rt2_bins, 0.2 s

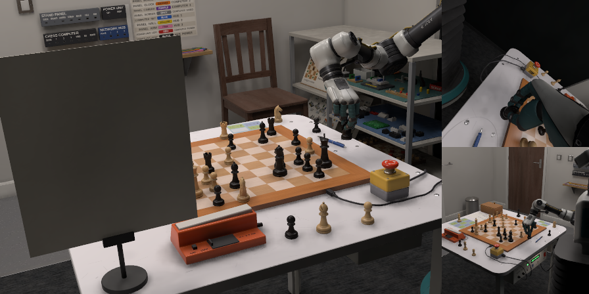R 429 -331 95, 0 0 -100, 34 94 0, 7, tips 14 31 124, 25 53 126, 6 54 125, -10 41 59, -22 40 54. Base. Camera 1660 635 591, -58 -74 -33, -77 63 -7

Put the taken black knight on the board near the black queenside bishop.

0 148 108 143 128 128 111 255 128 128 128 128 128 128 128 128 128 128 128 128 128 128 128 128 128 128
